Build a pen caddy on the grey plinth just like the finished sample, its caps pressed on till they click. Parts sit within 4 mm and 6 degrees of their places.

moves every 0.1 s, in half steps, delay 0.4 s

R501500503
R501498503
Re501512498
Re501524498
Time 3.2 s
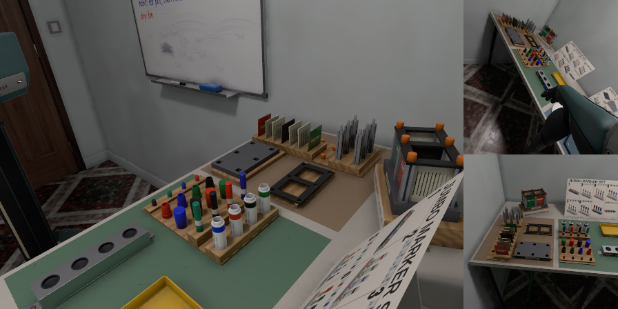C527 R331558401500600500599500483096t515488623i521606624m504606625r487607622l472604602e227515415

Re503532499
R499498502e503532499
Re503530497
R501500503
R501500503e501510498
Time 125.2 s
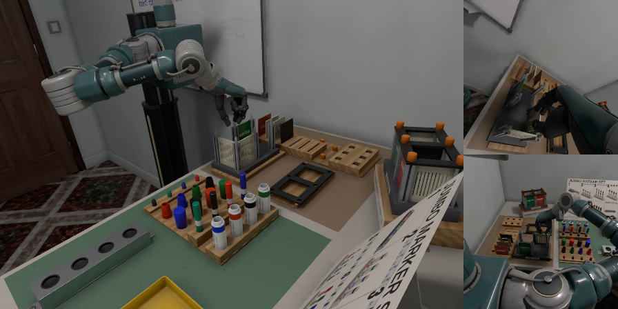C527 R495581458503600501585497552014t515532625i524561625m507562625r490541563l479538558e393547440

R544498536500538500500
R544500536500538500500
R544498536500538500500r500499501
R544498536502538501500
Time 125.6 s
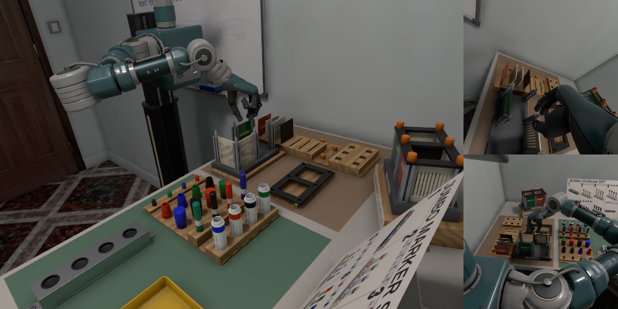C527 R504581464503600501596497527014t515532625i524561625m507562625r490541565l478538559e400545439

R546500536502538501500
R546498536500540500500
R544498536500540500500
R544498536500538500500e579486512
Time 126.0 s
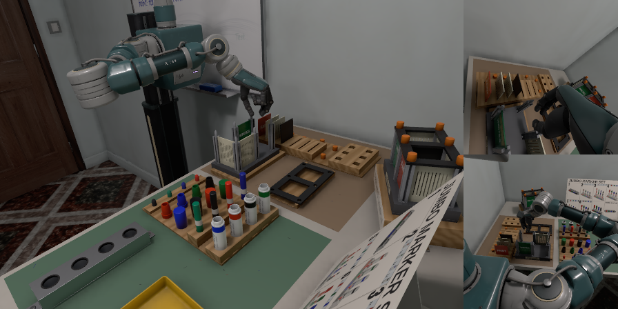C527 R512581470502600500600498504014t515532625i524561625m507562625r490540566l478539559e411543438

R544500536500538500500
R546498536500538500500
R544500536499538502500
R544502536499538502500
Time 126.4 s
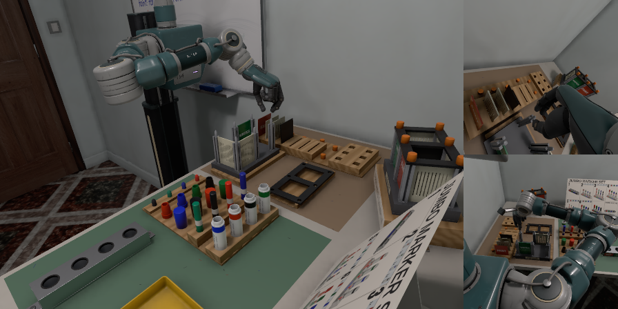C527 R521581477502600500597498476014t515532625i524561625m507562625r490540566l478539559e426542439

R544508536500536500500
R537536531502532501500
R530564524502524501500
R516572514500514500500e529530519
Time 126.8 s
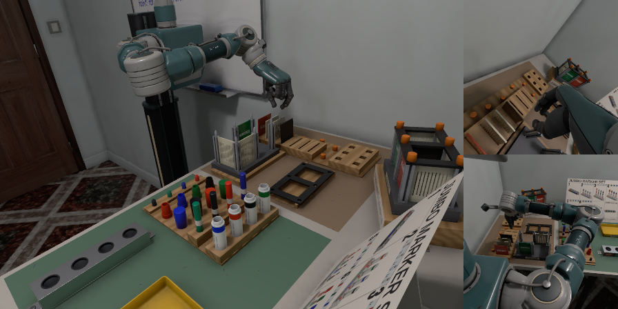C527 R531581485501600500586499448014t515532625i524561625m507562625r490540566l478539559e443540444

R506556507e510524508
R499530502
hold
hold
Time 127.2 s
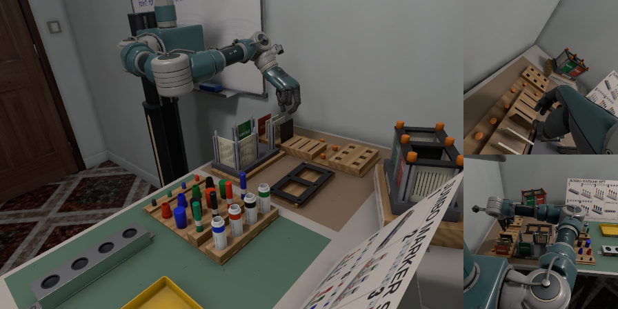C527 R539590490500600501573500432014t515532625i524561625m507562625r490540566l478539559e457544451

hold
hold
hold
hold
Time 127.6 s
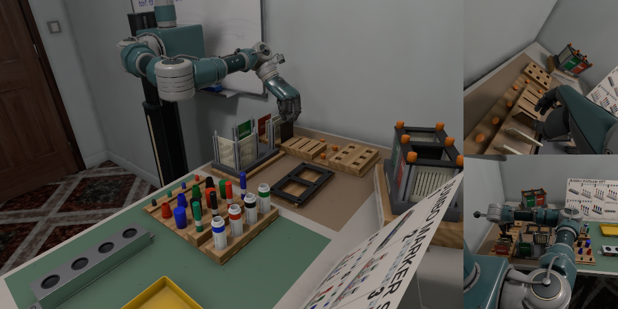C527 R539596490500600500573500431014t515532625i524561625m507562625r490540566l478539559e458547452

hold
R496510509
R493522514499498502500
R493530512
R498528506
R499518504
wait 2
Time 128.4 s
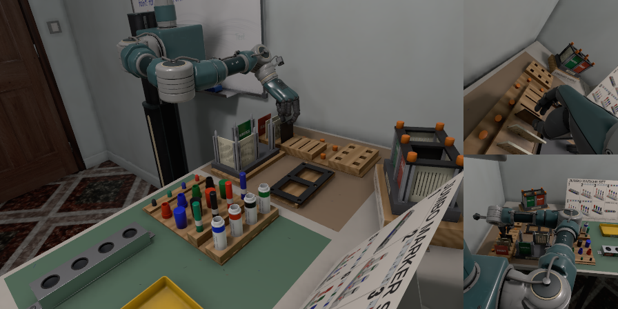C527 R538599492500600500573500432014t515532625i524561625m507562625r490540566l478539559e458548452

hold
Rt500506500i500495500m500495500
hold
Rt500506500i500494500m500495500
Rt500506500i500494500m500495500
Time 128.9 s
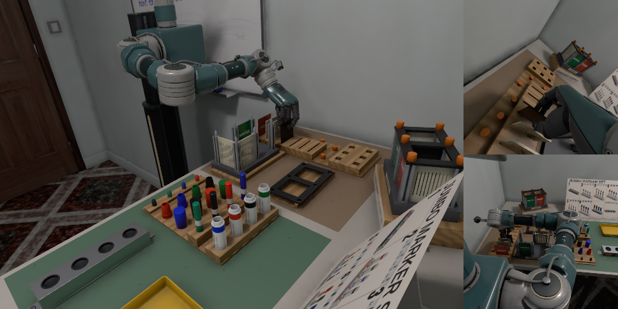C527 R538602492500600500573500432014t515532625i524561625m507562625r490540566l478539559e458550453

Rt500505500i500494500m500495500
Rt500502499i500498499m500499499
Rt500507497i499497498m499498498r500501499
Rt501511496i498496498m499497498r500500497l501501498
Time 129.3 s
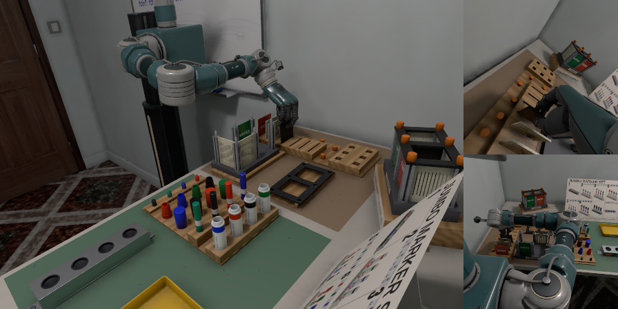C527 R538602492500600500573500432003t515538625i524556626m507556625r490540566l478539559e458550453

R499490502t501510497
R499472502t501508497r500500497l501501497
R501450503i499495498r500500497
R500438504r500500497l500500498e503466499
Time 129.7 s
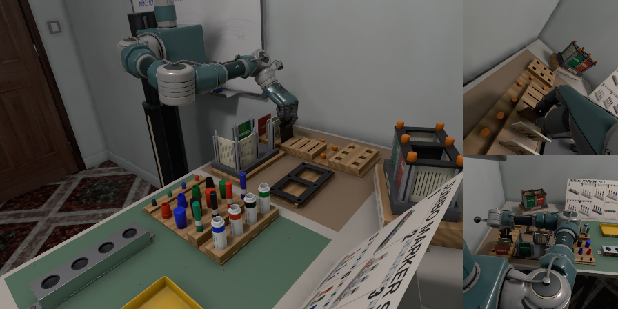C527 R538602492500600500573500432000t515540624i524554626m506554625r490540566l479539559e458550452

R499424504r500500497l500500498e503454499
R499406504
R497392501500498500500r500501497l500501498
R494388498500492500500
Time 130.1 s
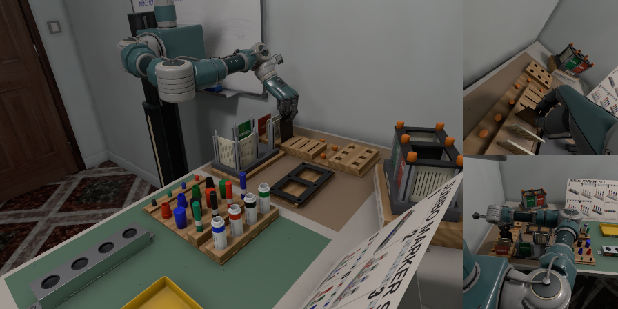C527 R538595492500600500573500432000t515540624i524554626m506554625r490540562l479540556e458548452

R486410493500482500500
R475444486498472499500t501508498r500501499l500501499e454476474
R470472482499466497500
R468488482501462498500
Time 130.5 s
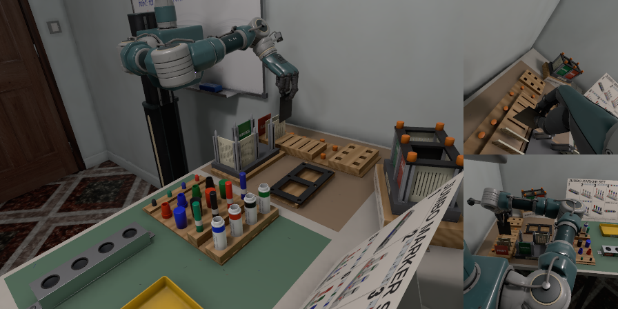C527 R538578492500600500574500432000t515540624i524554625m506554625r490540559l479540554e459538452

R468496482501462498500r499501499
R468496482500462500500
R470494482500462500500
R470494482501462498500
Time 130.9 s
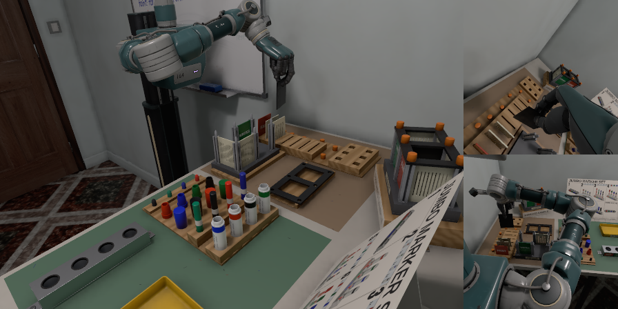C527 R533564489501600500586499449000t515540624i524554625m506555625r490542557l478541552e451532448

R470494482501462498500
R468494482501462498500
R468496482498462499500
R468496482498462499500
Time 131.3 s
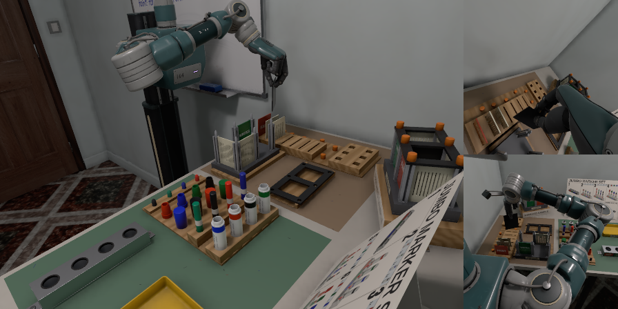C527 R526564484502600501597499475000t515540624i524554625m506555625r490542557l478542552e438535442

R470496482500462500500
R470494482501462498500e455508494
R468494482501462498500
R468494482500462500500
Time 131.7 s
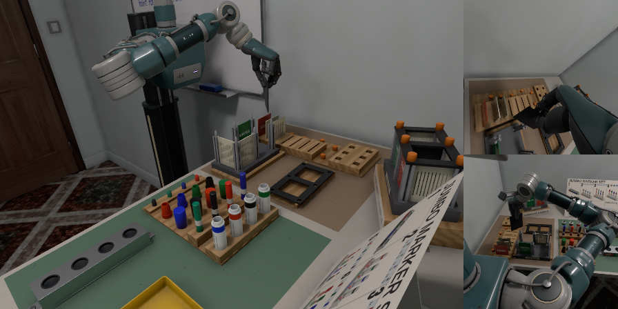C527 R520563480503600501600497501000t515540624i524554625m506555625r489542557l478542552e427539439

R470496482500462500500
R470494482500462500500
R468494482500462500500
R468494482500462500500
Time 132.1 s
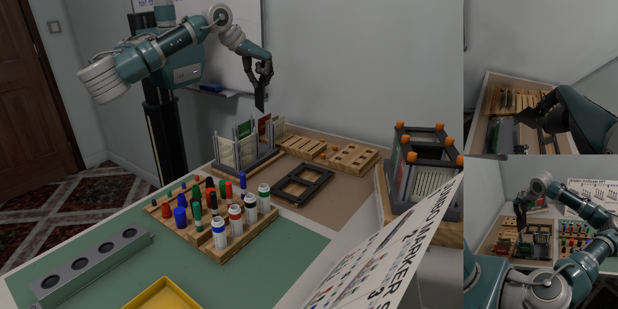C527 R514562475504600502596496528000t515540624i524554625m506555625r489542557l478542552e418541438

R470498482499464497500
R470504482499464497500
R475516486500470500500
R486534493499480502500
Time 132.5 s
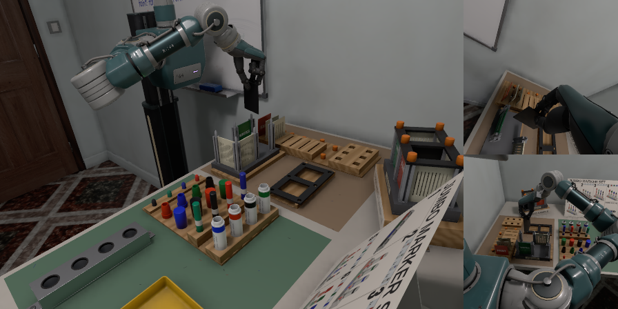C527 R507561471503600504585495553000t515540624i524554625m506555625r489542557l478542552e414544438

R494536498
hold
R499504504500500500500
R500498504
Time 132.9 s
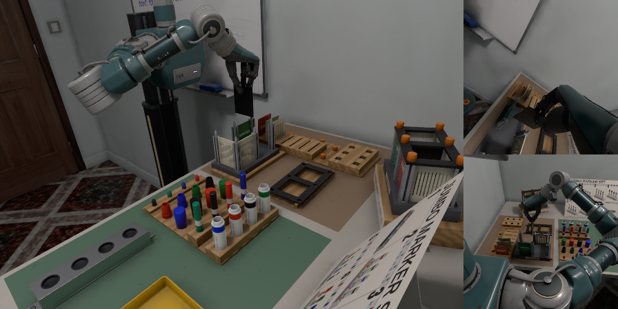C527 R502563467504600505570494571000t515540624i524554625m506555625r489542557l478542552e411546438

hold
hold
hold
hold
hold
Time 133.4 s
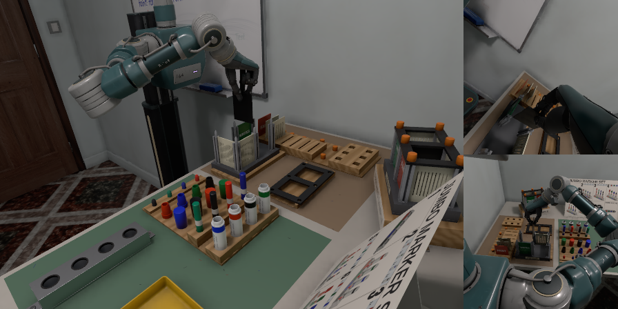C527 R501567467503600504569494573000t515540624i524554625m506555625r489542557l478542552e410549438

R500506504498504499500
R500516506498506499500
R498524506
R499526504498502499500
R501524503e491506501
R500522504e491504501
R499520504e491506501
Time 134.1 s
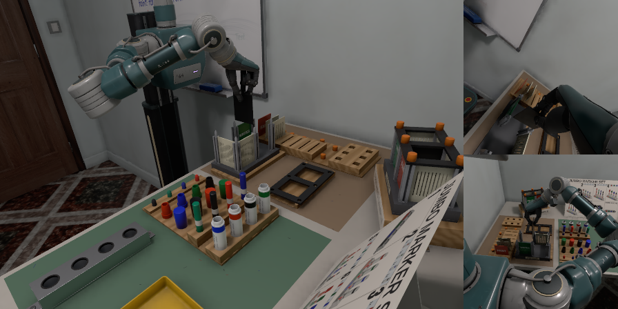C527 R501568467504600504570495571000t515540624i524554625m506555625r489542557l478542552e410549438

R499518504e491506501
R499512502
hold
hold
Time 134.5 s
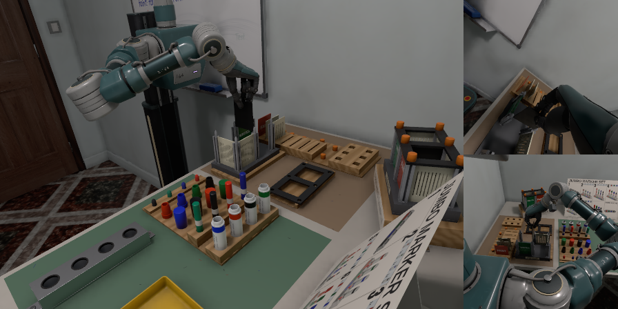C527 R501573467504600503571495571000t515540624i524554625m506555625r489542557l478542552e408551439

hold
hold
hold
hold
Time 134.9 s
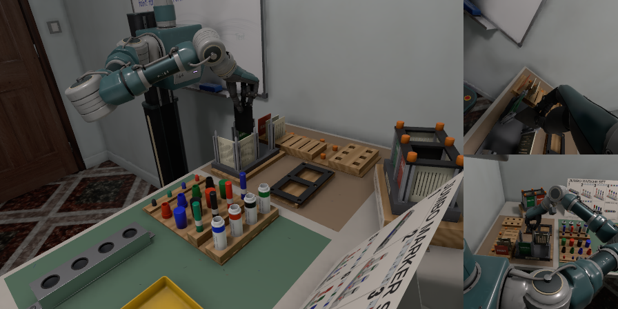C527 R501576467504600503571495570000t515540624i524554625m506555625r489542557l478542552e407551439

hold
R500522504
R500548504502500501500
R500568504
R501570503
R500562504
R500550504
R499536504
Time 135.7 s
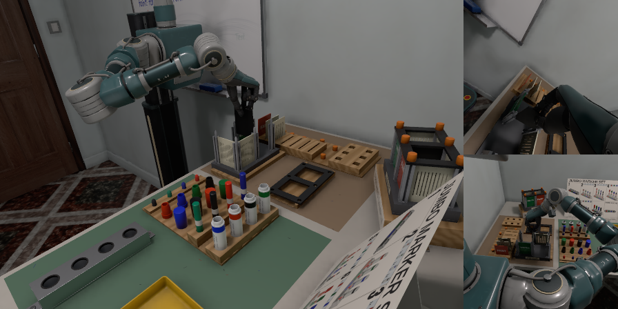C527 R501581468504600503571495570000t515540624i524554625m506555625r489542557l478542552e407553439

R499522502
R499510502
hold
hold
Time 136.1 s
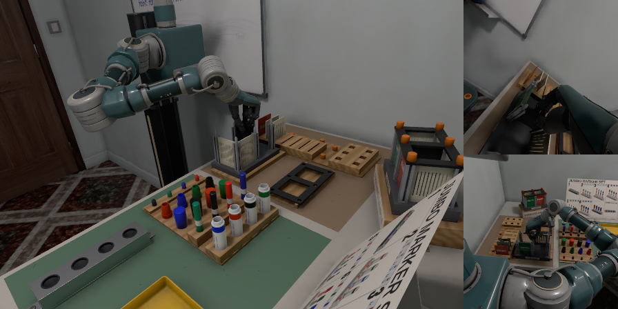C527 R501593468503600504571495570000t515540624i524554625m506555625r489542557l478542552e405559440

Rt500504499i499498499m500498499
R501500503t501500500i500500501m500499500
R501498503t500499500i500501500m500501500
Rt500498500i500502500m500502500
R499496504t500498500i500502499m500503500
R499490504t500497500i500503500m500503500
R499468504t500494500i500506500m500505500r500500502l500499502
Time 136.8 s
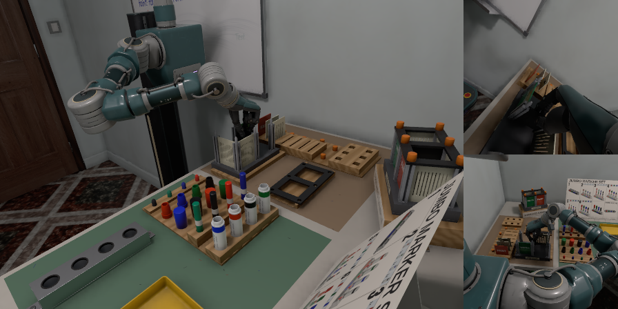C527 R501596468504600504571495570001t515539625i524555626m506555626r489542557l478542552e405560440

R500448504r501497504l501498505
R507438509499508502500r500498506e509468493
R515444518501520503500r500500504l500500503e511470493
R521466525500530500500r500501503l500500502
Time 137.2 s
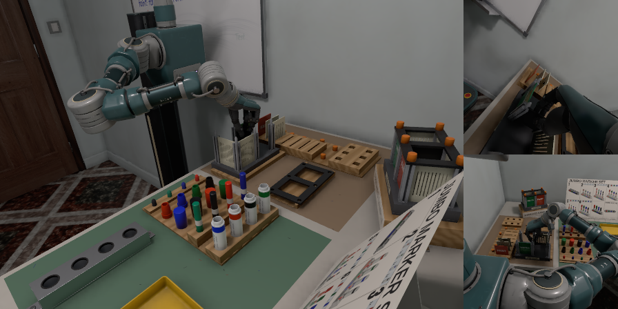C527 R501595468504600504571495570006t515536625i524557626m506558625r490542557l478542552e405560440

R526488529500536500500r500500502l500499502
R527502529500540500500r500500502l501499502
R527504529500540500500r500500502
R527506531500540500500
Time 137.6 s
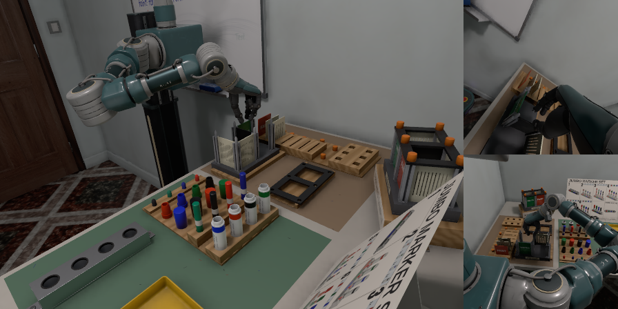C527 R503584470503600504577495564014t515532625i524562626m506562625r490541563l478540557e407555439

R527506531499540502500
R527506529499540502500
R527504529500540500500
R527504531500540500500
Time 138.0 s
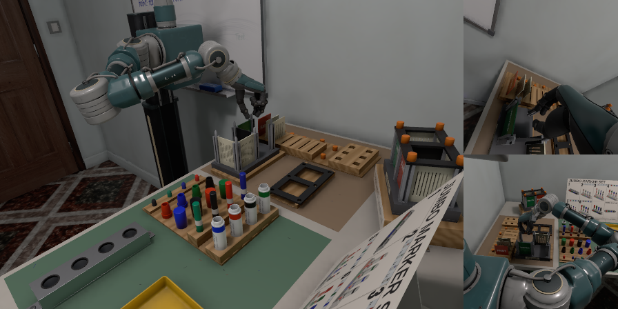C527 R509584475503600502592496540015t515532625i524562626m506562625r490541565l479539559e409553439

R527504531500540500500
R527504529501540503500
R527506529501540503500
R527504529500540500500
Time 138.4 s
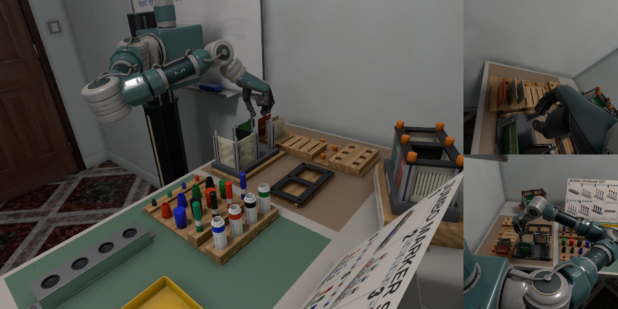C527 R514585480503600501599497516015t515532625i524562626m506562625r490541566l479539559e416553439

R527504531500540500500e565496516
R527504531499540502500
R527506529499540502500
R527506529499540502500
